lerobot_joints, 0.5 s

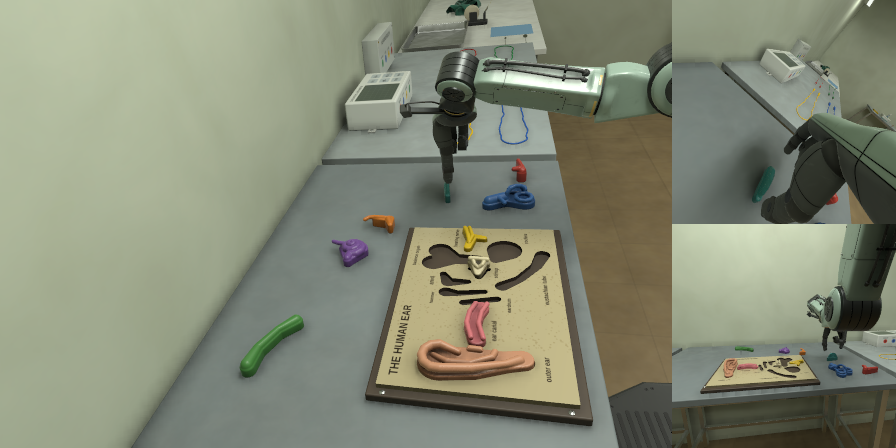R joints 12 12 87 -36 -88 73, 561 -220 80, 0 -1 -100, 5 -100 1, 52, tips 20 8 149, 20 105 150, 8 52 89, -13 48 80. Torso joints 830. Camera 548 853 583, 22 -84 -50, -97 -17 -14
{"j1.pos": 11.9, "j2.pos": 11.8, "j3.pos": 86.9, "j4.pos": -36.2, "j5.pos": -87.7, "j6.pos": 73.1, "grip.pos": 45, "thumb_x.pos": 19.8, "thumb_y.pos": 7.5, "thumb_z.pos": 148.6, "index_x.pos": 20.0, "index_y.pos": 104.8, "index_z.pos": 149.9, "middle_x.pos": 7.9, "middle_y.pos": 52.3, "middle_z.pos": 89.1, "ring_x.pos": -13.3, "ring_y.pos": 48.1, "ring_z.pos": 79.6, "t1.pos": 829.6}

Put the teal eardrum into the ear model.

{"j1.pos": 11.9, "j2.pos": 12.2, "j3.pos": 85.2, "j4.pos": -36.6, "j5.pos": -86.9, "j6.pos": 74.1, "grip.pos": 45, "thumb_x.pos": 19.7, "thumb_y.pos": 7.4, "thumb_z.pos": 148.6, "index_x.pos": 20.0, "index_y.pos": 104.5, "index_z.pos": 149.9, "middle_x.pos": 7.9, "middle_y.pos": 52.3, "middle_z.pos": 88.7, "ring_x.pos": -13.3, "ring_y.pos": 48.1, "ring_z.pos": 79.7, "t1.pos": 829.6}
